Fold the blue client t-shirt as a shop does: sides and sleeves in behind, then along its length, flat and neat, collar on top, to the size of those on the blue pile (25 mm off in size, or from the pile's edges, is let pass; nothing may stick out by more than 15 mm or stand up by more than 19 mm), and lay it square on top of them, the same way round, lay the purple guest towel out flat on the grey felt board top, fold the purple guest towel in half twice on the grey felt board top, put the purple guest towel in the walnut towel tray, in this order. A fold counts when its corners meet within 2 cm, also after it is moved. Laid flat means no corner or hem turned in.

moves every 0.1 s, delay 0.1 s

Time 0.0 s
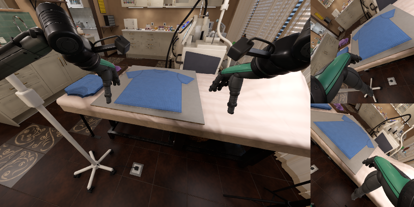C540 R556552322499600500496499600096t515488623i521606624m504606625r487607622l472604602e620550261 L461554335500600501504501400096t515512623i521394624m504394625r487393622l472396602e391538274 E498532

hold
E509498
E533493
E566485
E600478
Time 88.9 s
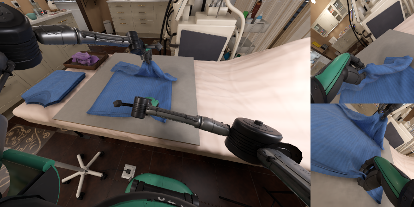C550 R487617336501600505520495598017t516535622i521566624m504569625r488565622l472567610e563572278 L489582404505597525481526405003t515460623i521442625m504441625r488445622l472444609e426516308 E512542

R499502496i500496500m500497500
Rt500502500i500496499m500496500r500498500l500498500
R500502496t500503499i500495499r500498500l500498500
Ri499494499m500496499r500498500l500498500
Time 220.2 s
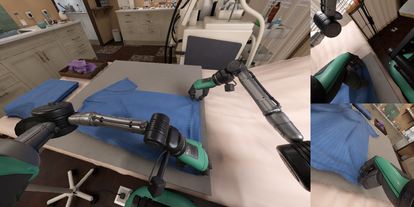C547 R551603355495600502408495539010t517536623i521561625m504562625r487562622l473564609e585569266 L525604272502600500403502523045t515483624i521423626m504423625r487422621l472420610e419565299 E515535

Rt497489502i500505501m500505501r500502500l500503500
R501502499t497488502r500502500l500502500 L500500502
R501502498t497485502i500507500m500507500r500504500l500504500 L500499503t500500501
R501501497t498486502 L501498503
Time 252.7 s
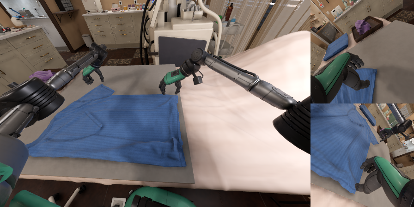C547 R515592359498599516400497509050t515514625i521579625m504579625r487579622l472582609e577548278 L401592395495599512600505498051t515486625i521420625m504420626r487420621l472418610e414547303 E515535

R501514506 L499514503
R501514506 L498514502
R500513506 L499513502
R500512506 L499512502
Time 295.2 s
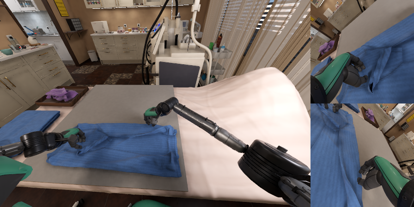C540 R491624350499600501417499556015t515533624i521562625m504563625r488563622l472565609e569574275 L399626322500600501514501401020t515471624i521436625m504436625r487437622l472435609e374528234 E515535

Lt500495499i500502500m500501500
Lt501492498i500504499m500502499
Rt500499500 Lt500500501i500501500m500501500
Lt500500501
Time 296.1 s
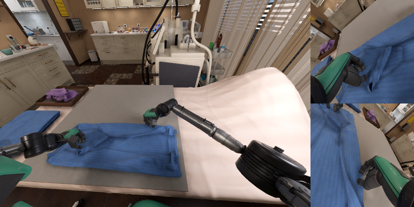C540 R490627351499600501417499555016t515531624i521562625m504563625r488563622l472565609e567574275 L399627321500600501514501401016t515468624i521438625m504437626r487437622l472435609e374529234 E515535

hold
Li500500501
hold
R500501500 L499501500
R500505500 L499505500
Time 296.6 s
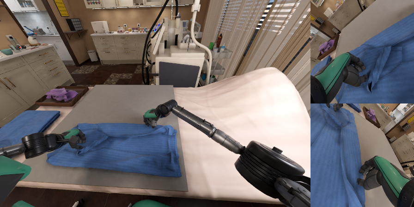C540 R490627351499600501417499555016t515531624i521562625m504563625r488563622l472565609e567575275 L399628321500600501514501401016t515469624i521438626m504438625r487437622l472435609e374529234 E515535

R500508500e499500500 L500508500
R500507500e500499500 L501506500
L501502500
hold
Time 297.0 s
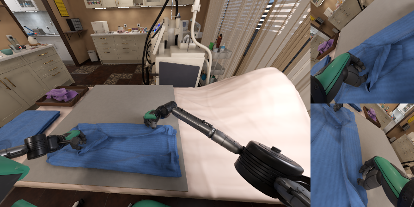C540 R490630351499600501417499555016t515531624i521562625m504562625r488563622l472565609e567575275 L399630321500600501514501401016t515469624i521438626m504438625r487437622l472435609e374530235 E515535

Lm500499500
Lt501500501
Li500500499
L500502500
Ri500501500 L500503500
hold
L500502500t500501500
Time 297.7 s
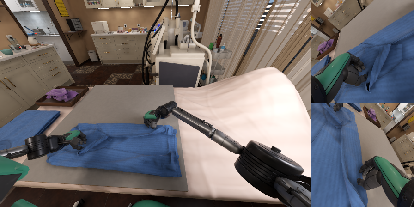C540 R490630351499600501417499555016t515531624i521562625m504562625r488563622l472565609e566575275 L399631322500600501514501401015t515468625i521438625m504438625r487437622l472435609e374530236 E515535

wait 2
R501501499t500498500i500503501m500502501r500502500l500502500 L500502499t501503500i500498501m500497501r500498500l500498500
R502501499t500497500i500505501m500504501r500503500l500503500 L501502499500499500500t501505500i500497501m500496501r500497500l500497500
R503502498t500495500i501506500m499506500r500504500l500504500 L501502498500498500500t501506500i500496501m500495501r500497500l500497500
R503502498m499504500r500501500l500501500 L501502498t501506500i500496500m501495500l500498500
R503502499t500492500i500507500m500506500r500503500l500504500 L501502498500499500500t501507500i500494500m501494500r500497500l500497500
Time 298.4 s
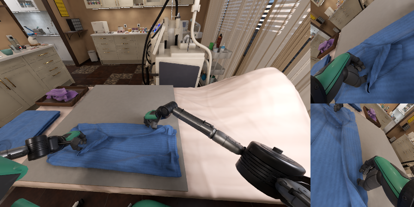C540 R491630350499600501417498555022t515529624i521566625m504567625r488567622l472569609e567575275 L399631321500600501516501401020t515471624i521436625m504435625r487434622l472432609e374531235 E515535

R503501499t500492500l500503500 L501502498499499500500t500507500i500494500m500494500
R503501498t500490500i500508500m500506499r500505500l500505500 L501502498499499500500t500508501i500493501m500494501r500497500l500497500
R503501498t500491500i500507500m500505499r500504500 L501502498500499500500t500509501i500492501m500493501r500496500l500496500
R502501499t500491500i500508500m500506499r500505500l500504500 L501501498500498500500m500494501l500497500
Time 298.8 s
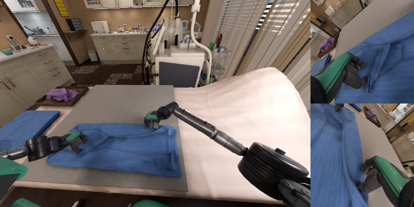C540 R492630350499600501417499555037t515521624i521573625m504573625r488571622l472573609e569575275 L400631320500600501517501402030t515476624i521431625m504430625r487431622l472429609e374531235 E515535

R502501499t500491500i500509500m500507500r500505500l500505500 L501502498t500509500i501492500m500493501r500497500l500497500
R502501499m500503500 L500502498
R502501499t500493500i500508500m500501501r500504500l500505500 L500502498500499500500t500507501i501493500m500494501r500497500l500497500
R502501499t499495500r500503500 L501502498500498500500t500506501
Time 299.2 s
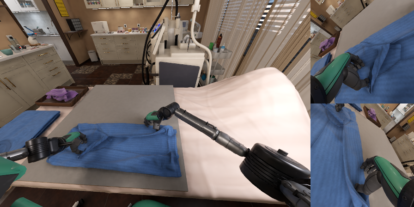C540 R493630349499600501417499555052t515513624i521580625m504579625r488576622l472578609e570575274 L400631319500600501519501402041t515482624i521425625m504425625r487428622l472426609e374531234 E515535

R503501499t499494500i499506500m500501500r500505500l500504500 Lt500504500r500500499l501500500
R503501499m501502500 L501502498499499500500t500502500i500499500m500498500r500500499l501500500
R503501499t499494500i499505500m501504500r500504500l501504500 L501502498499499500500r500498500l500498500
R502501499i500504500r500503500 L501502498500498500500i499500500r500496500l499496500
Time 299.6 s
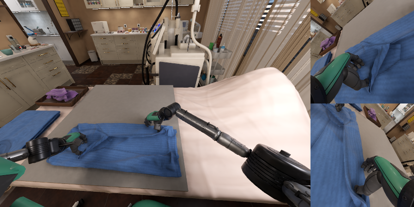C540 R494630348499600501417499555060t515508624i521585625m504582625r487581622l472583609e571576274 L400631319500600501521501402044t515482624i521422625m504423625r487426621l473424609e374531234 E515535

R502501498t500495500i500505500m500505500r500504500l501503500 L501502498t500504500i500499500m500498500r500495500l499495500
R502501498l500503500 L501502497t501505500i500499500m500498500r500496500l500496500
R503501498t500495500i500505500m500506500r500504500l500501500 L501502497499499500500t501507501i500498501m500497501r500497500l500497500
Rr500503500l500502500 L501502497t501508501i500498501m499496501r500497500l500498500
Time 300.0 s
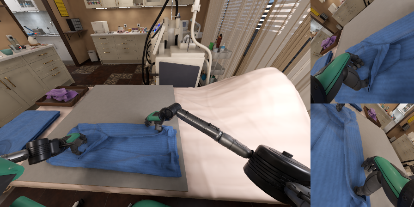C540 R495630348499600501417499555068t515505624i521589625m504587625r487586622l473588609e572576273 L401631318500600501523501403047t514483624i521420625m504421625r487421621l472419609e374531233 E515535

R503501498t500494500i500505500m500505500r500504500l500504499 L501502497500498500500t501508500i500498500m499496500l500498500
Rm500504500r500503500 L501502497t501508500i500497500m500495500r500497500l500497500
R502501498t500494500i500505500m500505500r500505500l500504498 L500502497t501508500i500497499
R502501498i500503500m500504500 L500502497499499500500t501509500i500496499m500495500r500497500l500497500
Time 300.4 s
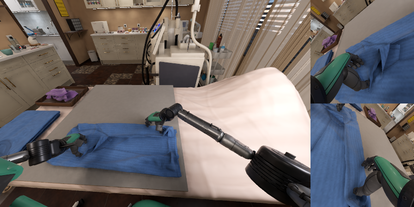C540 R495630347499600501417499555077t515501624i521594625m504593625r487590622l473592608e573576272 L401631317500600501525502403056t515489624i521417626m504417625r487418621l472415609e374532233 E515535

R503501498t501493500i500504500m500505500r500504500l500504498 L500502497499498500500t501509500i500496500m500494501r500497500l500497500
R503501499l499505498 L501502497t501509500i500496500r500497500l501499500
R502501499t500493499i500504500m500505500r500504500l499507497 L501502498500499500500t501509499i500496500m500494500r500497500l500498500
R502501498 L500502498500498500500t501507499i500496500m500494500r500497500l500498500
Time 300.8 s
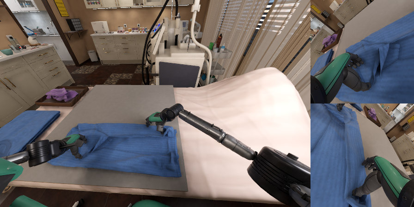C540 R496630346499600501417499555087t516496625i521598625m504598625r487595622l473593608e574576272 L401631316500600501526501404067t515495624i521413625m504413625r487414621l472412609e374532232 E515535

R503501498t499493498i500505499m500504499r500505500l499506497 L500502498t500507499i500495500m500493500r500497500l500499500
R503501499r500503500 L500502498l500498499
R502501499t500493498i500505499m500503500r500504500l499506497 L500502498500499500500t500505500i500495500m500493500r500497500l500497499
R502501499t500495499m500500501 L500501498500498500500
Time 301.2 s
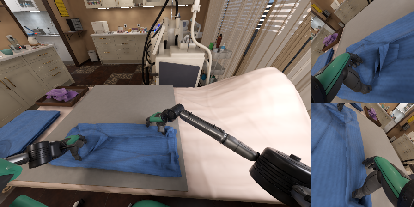C540 R497630346499600501417499555096t515491623i521603625m504603624r487600622l473596607e575577271 L402631315500600501528501404077t515501623i521409625m504409625r487411621l472410609e374532232 E515535

R502501499t500497500r500503500l499505497 L500501499i499495500m500494501r500497500l500497499
R502500499t499498499i500502499m500500501r500503500l499505497 L500501499499499500500t499497501
R503501499t499500499i500501499m500501500 L500501498499499500500t499498501i500496500m500495500r500497500l500497499
R503501499t499499499i500503499m500503500r500504500l499506497 L500502498499498500500
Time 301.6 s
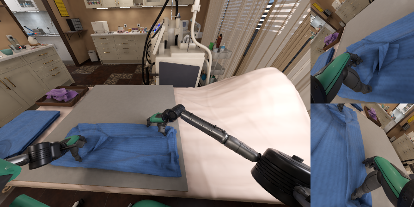C540 R498630345499600501417499555096t516487623i521606624m504604626r487604622l472599605e576577271 L402631315500600501530501405083t515502624i520404625m504404626r487407621l472406607e374532231 E515535

R502501499m500503500 L500502498t500498500m500497500r501500500l501500500
R502500499i500501499m500503500 Lt500493500i500504500m500502500r500503500l500503501
Ri500499500l500502499 Lt501488501i500508501m500505500
Ri500499500 Lt501486501i500509501m500506500
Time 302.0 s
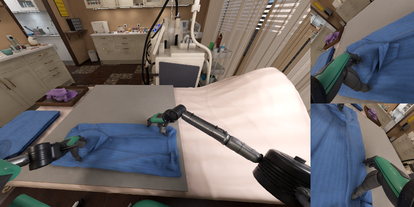C540 R499630345499600501417499555096t516488622i521607624m504608625r487607622l471604602e577577270 L402631314500600501531501405079t515497625i521404625m504402625r487407621l472407608e374532231 E515535

Rt499499500m500499500 Lt500491500m500506500r500503500l500502501
Lt500498499i500504500r500503500
Lt500501499r500504500l500503501
Li500504500m500504501r500505500l500505501
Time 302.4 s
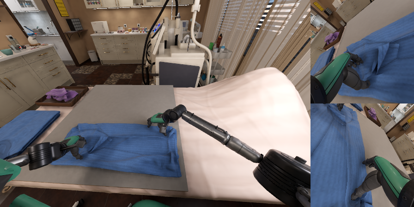C540 R499630345499600501417499555096t515487623i521604625m504607625r487607622l472605602e578577270 L402631314500600501531501405065t516489625i521409626m504407625r487411621l472409609e374532231 E515535

Rt499500500i500504498 Lr500505500
R500501500 Lm500504500l500503500
Lt499501500
Ri500504498 Lt499502500r500501500
Ri500505498 Lr500501500
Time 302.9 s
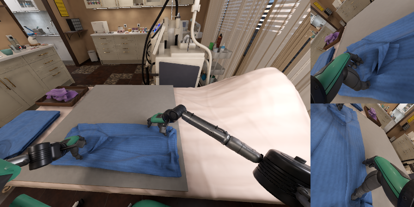C540 R499630345499600501417499555096t515487623i521605625m504607625r487607622l472605602e577577270 L402631314499600501531501405065t515490624i521411626m504410625r487416621l472415609e374532231 E515535

hold
Rt499501500
Rt498502500m500499500r500499500l500499500 Lt500501500i500502500
R499498500t498501500 L500499499t500502500i500501500m500501500r500499500l500499500
R499495500t498502500i500501500m500497500r500497500l500499501 L500495499t500503500r500497500l500497500
R499491501t499500500 L500489499t500507500i500497500m500498501r500492500l500493499
